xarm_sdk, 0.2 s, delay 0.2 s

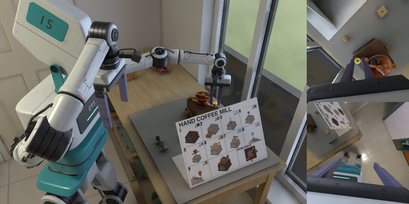R 294 -83 484, 0 0 -100, 0 -100 0, 128. L 581 520 127, 1 0 -100, -100 -8 -1, 29. Base. Camera 615 -674 1001, -25 76 -60, 96 28 -4
right.set_servo_cartesian([293.7, -83.3, 483.9, -179.9, 0.0, 0.0])
right.set_gripper_position(850)
left.set_servo_cartesian([580.9, 520.1, 126.5, -179.5, -0.1, -85.5])
left.set_gripper_position(193)
base.move(0.0, 0.0, 0.0)

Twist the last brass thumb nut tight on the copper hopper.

right.set_servo_cartesian([293.7, -82.8, 483.6, -180.0, 0.0, 0.0])
left.set_servo_cartesian([579.6, 517.5, 126.0, -179.9, -0.5, -33.9])
left.set_gripper_position(202)
base.move(-0.1, 0.0, 0.0)
